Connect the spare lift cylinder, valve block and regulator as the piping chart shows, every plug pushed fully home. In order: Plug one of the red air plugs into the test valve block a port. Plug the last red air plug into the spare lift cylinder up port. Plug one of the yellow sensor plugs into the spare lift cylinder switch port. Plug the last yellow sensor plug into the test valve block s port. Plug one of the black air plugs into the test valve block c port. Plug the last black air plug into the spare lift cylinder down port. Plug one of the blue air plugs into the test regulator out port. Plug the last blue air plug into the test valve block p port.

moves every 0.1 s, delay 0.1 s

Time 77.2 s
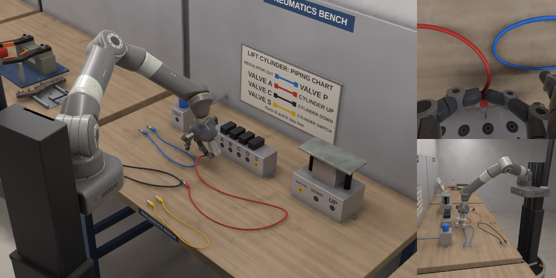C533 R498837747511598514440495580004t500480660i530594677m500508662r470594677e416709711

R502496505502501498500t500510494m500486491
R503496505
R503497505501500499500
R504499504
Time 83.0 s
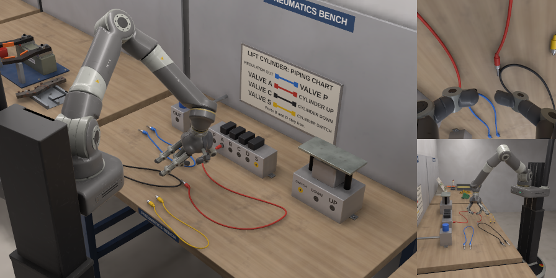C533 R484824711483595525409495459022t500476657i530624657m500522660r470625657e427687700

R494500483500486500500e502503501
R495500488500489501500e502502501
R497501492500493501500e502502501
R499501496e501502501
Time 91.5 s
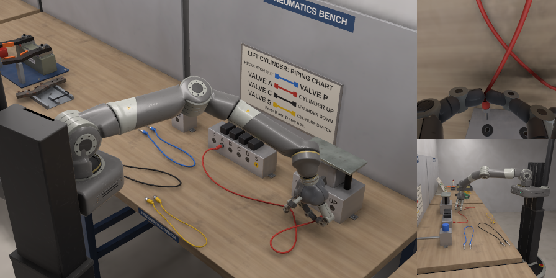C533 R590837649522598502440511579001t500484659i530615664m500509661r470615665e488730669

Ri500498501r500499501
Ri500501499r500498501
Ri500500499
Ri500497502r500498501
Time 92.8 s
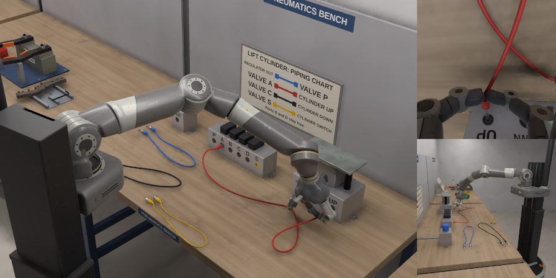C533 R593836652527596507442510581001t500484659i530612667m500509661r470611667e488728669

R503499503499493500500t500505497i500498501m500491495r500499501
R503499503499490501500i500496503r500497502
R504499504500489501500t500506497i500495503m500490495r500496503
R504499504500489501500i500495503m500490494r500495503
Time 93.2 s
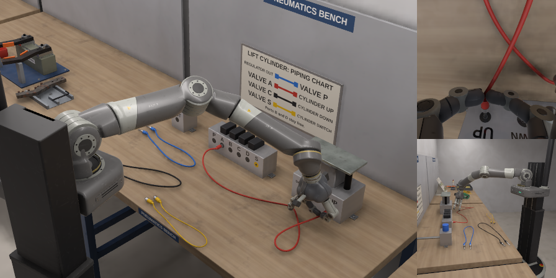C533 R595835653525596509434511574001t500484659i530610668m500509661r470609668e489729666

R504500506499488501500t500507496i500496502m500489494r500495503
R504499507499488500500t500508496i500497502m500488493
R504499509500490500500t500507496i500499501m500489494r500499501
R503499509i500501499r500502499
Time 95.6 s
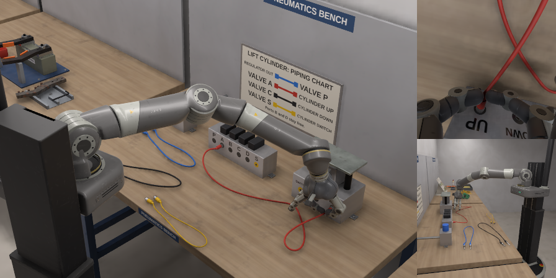C533 R598835657521597512420510560002t500483659i530613666m500509662r470613666e492732661

R499499500t500502497i500504497m500498496r500504497
Rt500496498i500509493m500508498r500508494
Rt500493499i500510492m500512499r500509492
Rt500493499m500512499r500507494
Rt500495500
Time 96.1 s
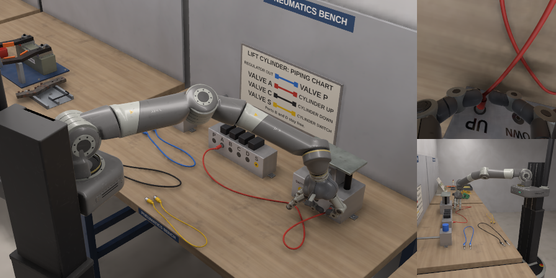C533 R598835657521597512420510560011t500480658i530621660m500515660r470621660e492732661

Rt500498500m500503500
hold
Rm500499500
R499499500
R498495499
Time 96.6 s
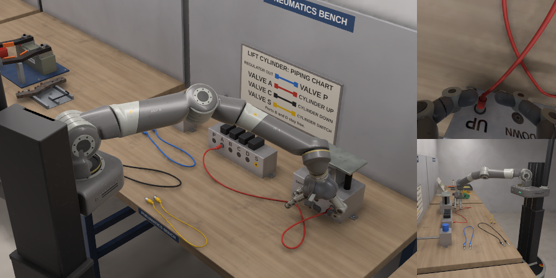C533 R598835657522597512420510559023t500476658i530624657m500522660r470625657e492732661

R495489497500499500500
R488481492500498500500
R480477489500496501500
R470478491501492501500
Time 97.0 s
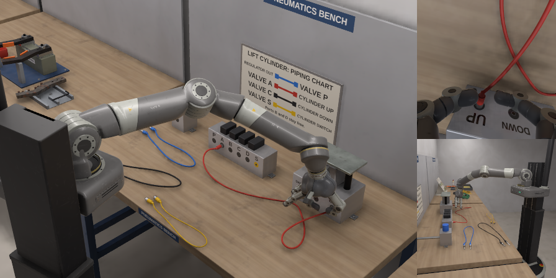C533 R594829654522597513419510558022t500476658i530624657m500522660r470625657e489723665

R462483494501489501500e483470519
R455490502500487502500e481474521
R450497509500486503500e479475520
R448500512501485503500e478477519
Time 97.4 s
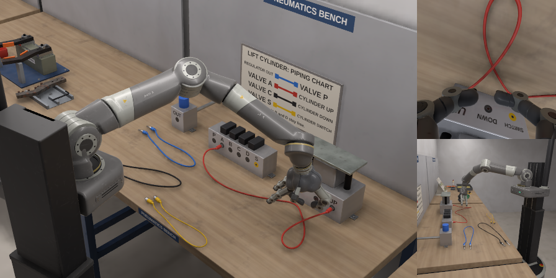C533 R577823654518597518410509543022t500476658i530624657m500522660r470625657e481710674

R447501512501484503500
R447500512501484503500
R448501513501485503500
R448501513501485503500
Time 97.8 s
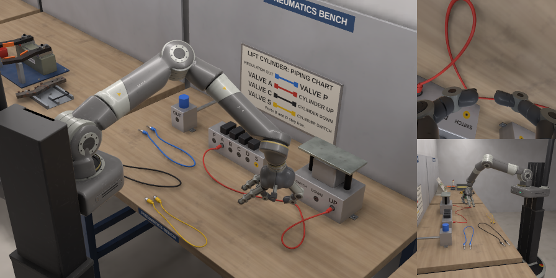C533 R557823658512597522403507524022t500476658i530624657m500522660r470625657e473702680

R447501513501484503500
R448500512501484502500e477487514
R448501512501484502500e476490515
R448501513500484503500
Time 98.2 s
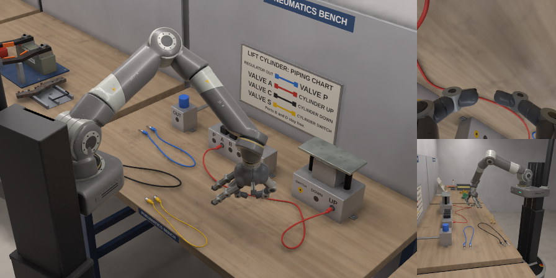C533 R531823665503597526400504497022t500476658i530624657m500522660r470625657e460694687

R448501513500485503500
R448500513500485503500
R448500513500484503500
R448501513500484503500e471493512
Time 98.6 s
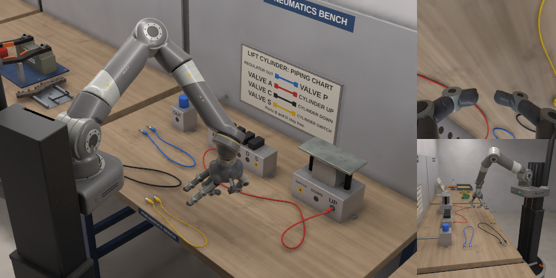C533 R510823670496597526403502477022t500476658i530624657m500522660r470625657e452690691

R448501513500485503500e469494512
R448500513500485503500
R449500513500485503500
R449501513500485503500
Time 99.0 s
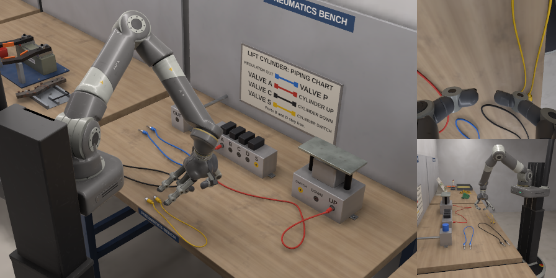C533 R487824676487596523411499455022t500476658i530624657m500522660r470625657e438686696

R450501513499485503500e465494507
R453500512499486502500e465495506
R459500510500488502500e471495503
R472500507500491502500
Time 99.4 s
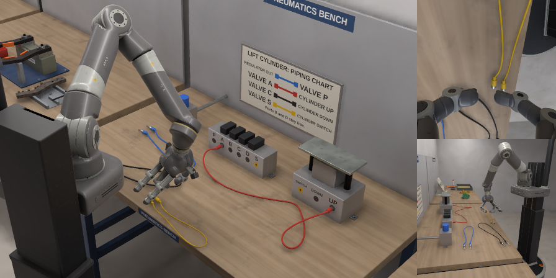C533 R462824682479596518425496434022t500476658i530624657m500522660r470625657e419682699

R484500504500495501500
R493500502
hold
hold
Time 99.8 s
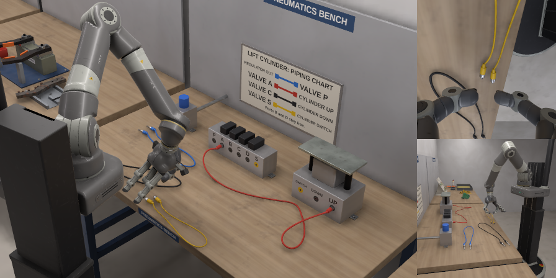C533 R456824684477596517430495429022t500476658i530624657m500522660r470625657e416681699

R501507500500498501500
R501515501499496502500
R503524503498495502500
R504530504498494502500
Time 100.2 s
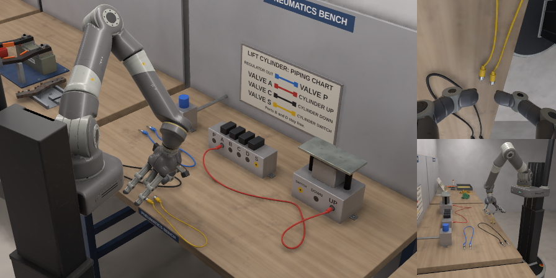C533 R456828684474595515432493427022t500476658i530624657m500522660r470625657e419687702

R502531502498495502500
R501528501499497502500e508528511
R500523501e504523509
R500517500500499500500e504515505
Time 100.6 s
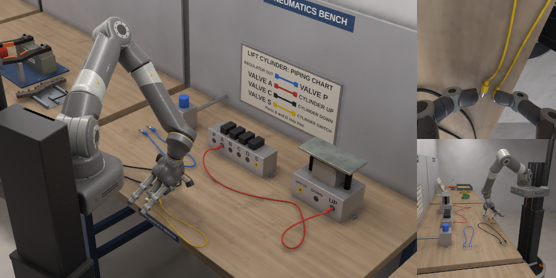C533 R457840685470595511437489423022t500476658i530624657m500522660r470625657e423697706

R501511500
R500506500
hold
hold
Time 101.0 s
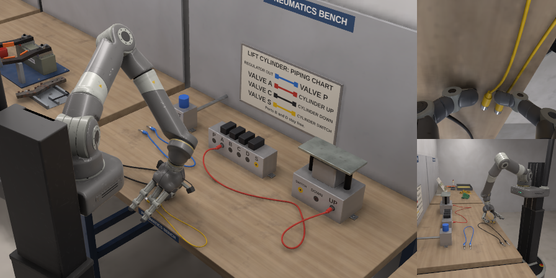C533 R457846685470595511438489422022t500476658i530624657m500522660r470625657e425702707

hold
hold
Rt500501500
Rt500504500m500496500
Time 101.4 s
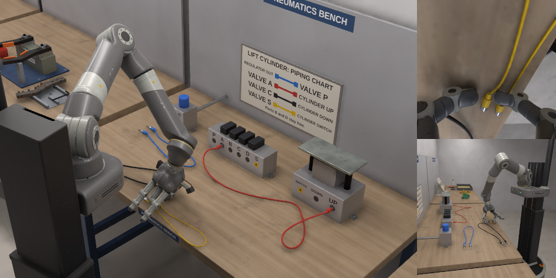C533 R457846685470595511438489422022t500476658i530624657m500522660r470625657e425702708

R501500499t500505500m500495500
Rm500495500
Rt500504500m500495500
R500501500m500495500
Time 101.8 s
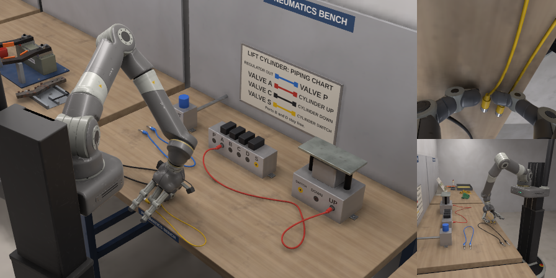C533 R457846685470595511438489422014t500480658i530624657m500517660r470625657e425702707

Rt500503500m500495500
R500501500t500504500m500495500
Rm500495500
Rt500504500m500495500
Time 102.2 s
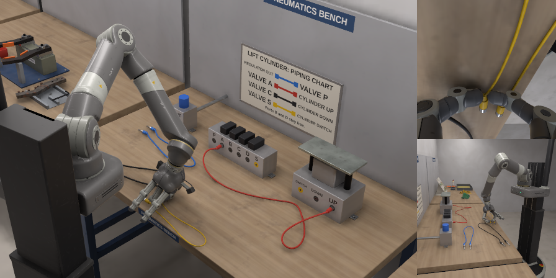C533 R457846685470595511438489422004t500484658i530624657m500511660r470625657e425702708

R500501499t500499500m500495500
Rt500499500m500499500
Rt500503498i500498502m500494496r500498502
R500501500t500507497i500493506m500490493r500493506
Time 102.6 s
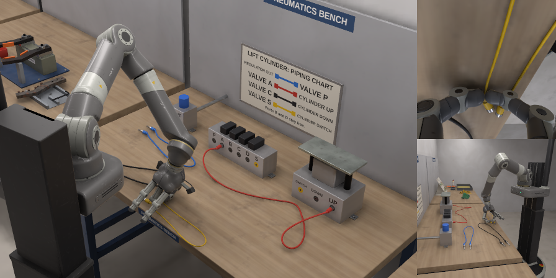C533 R457846685470595511438489422000t500484657i530624657m500508661r470625657e425702708

Rt500510495m500486491r500493506
Rt500506498i500492506m500491495r500492506
Rt500507497i500492506m500489494r500492506
Rt500506497i500492506m500490494r500492506
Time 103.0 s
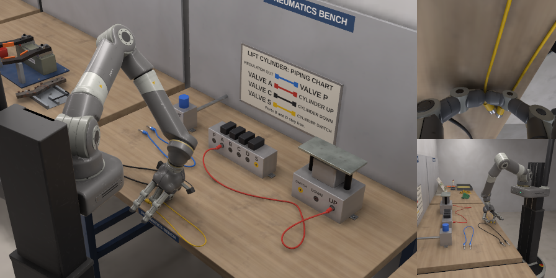C533 R457846685470595511438489422000t500486657i530617663m500507660r470617663e425703708

R500500500t500508496i500492505m500487492r500492505
R500497500t500512493i500492505m500481487r500492505
R501492500i500492505r500492505
R505484499500502500500t500509495i500492505m500486491r500492505
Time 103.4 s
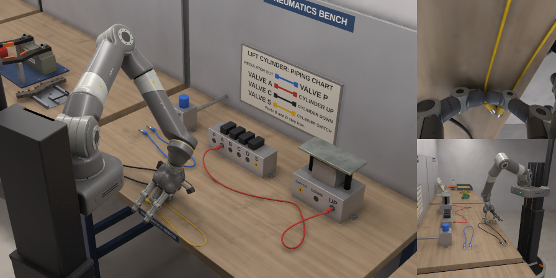C533 R457846685470595511438489422000t500486657i530607670m500507660r470607670e425702707

R511476499500505499500t500506497m500490494r500492504
R520470498500508499500t500503499i500499500m500494497r500497501
R527466497499511500500i500503498r500501499
R530469497499514500500i500505496r500507496e510479488
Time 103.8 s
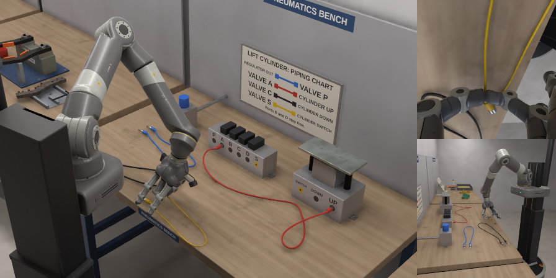C533 R464834684473595513431490428000t500486658i530600674m500507660r470599675e427691702

R529475498499515499500i500507495r500509495e509484490
R525482500499517499500i500508495r500509494e509489491
R522489501499518499500i500508495r500508495e508493493
R521493502499518499500i500507496r500506496
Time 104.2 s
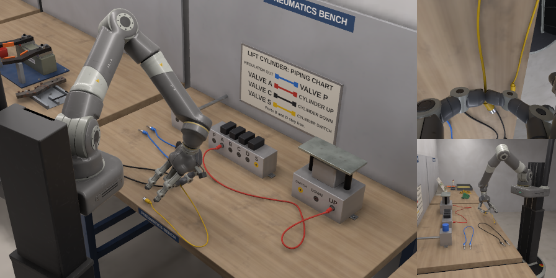C533 R476824683477596518415490448000t500486658i530608669m500507660r470608669e430685698

R519494503499518499500i500505497r500505497
R518495503499519499500i500504498r500504498
R518495502499519499500r500503498
R519494503499518498500i500501499
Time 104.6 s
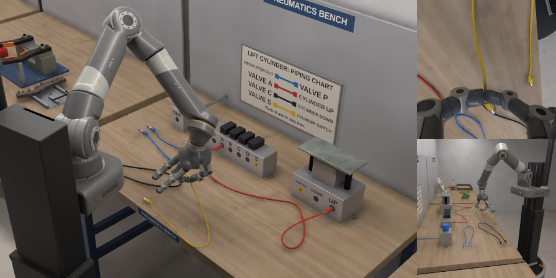C533 R484822684483596521405490471000t500486658i530615665m500507660r470615665e432684697

R519494503499518498500i500503497r500502498
R519495503499519499500i500503497r500501499
R519496503499519499500i500500499e502500499
R521498503499518499500i500498501e502502501
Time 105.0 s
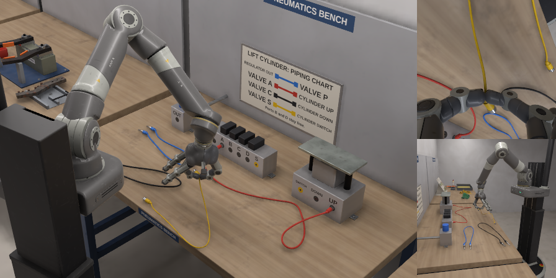C533 R493819686492597524400491503000t500486658i530618662m500507660r470616664e434682695

R522499503499518499500i500499501e504504501
R524501503499519499500
R525502504499519499500
R525503505499518500500
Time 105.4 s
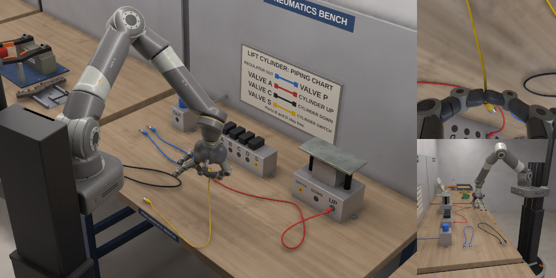C533 R502819687499597523404492528000t500486658i530617663m500507660r470616664e436683695

R525503504499518500500
R525503503498518500500
R527503503498518499500
R531505499499517499500
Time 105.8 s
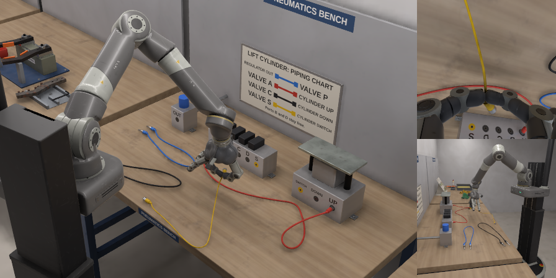C533 R515820689505598520418493557000t500486658i530616664m500507660r470616664e441688696

R535506494500514500500
R541507488500512500500e526520497
R545509483499510500500
R548510480499509500500
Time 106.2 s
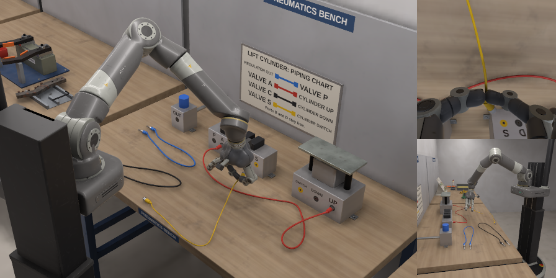C533 R532824685509598517432493573000t500486658i530616664m500507660r470616664e452696694

R550510479500509499500
R549510480500509499500
R546511483500509499500
R541513491500509499500
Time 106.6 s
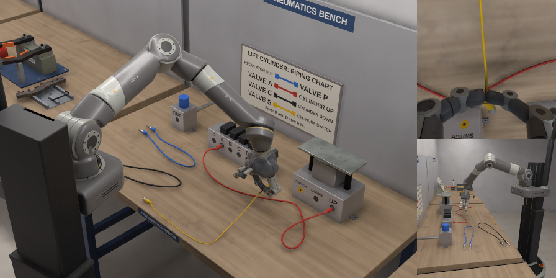C533 R553828676511598515443494582000t500486658i530616664m500507660r470616664e468707687

R535514498499510500500
R526515506499510500500
R518515512500509499500
R512511512500506499500
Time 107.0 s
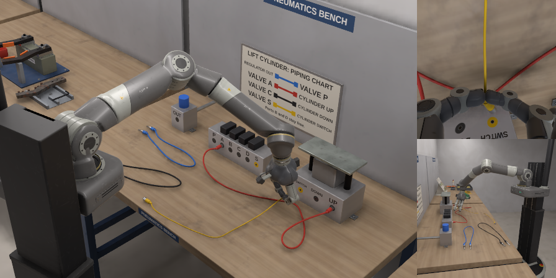C533 R567835676512599512456494590000t500486658i530616664m500507660r470616664e475718683

R507506508500504499500
R503503503
hold
Ri500499501r500499501
